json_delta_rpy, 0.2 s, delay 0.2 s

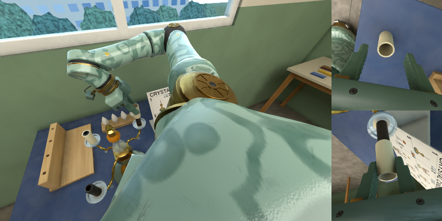R 265 -373 293, -42 -21 -88, 48 -88 -1, 27. L 531 82 81, 0 -1 -100, 68 -73 1, 58. Base. Head -76 47. Camera 71 -78 635, 16 -67 -73, -97 -24 0

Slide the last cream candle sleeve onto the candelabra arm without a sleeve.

{"right": {"position": {"x": -0.5, "y": 0.5, "z": -10.9}, "grip": 0.00}, "left": {"position": {"x": 0.1, "y": 0.8, "z": -9.5}}}
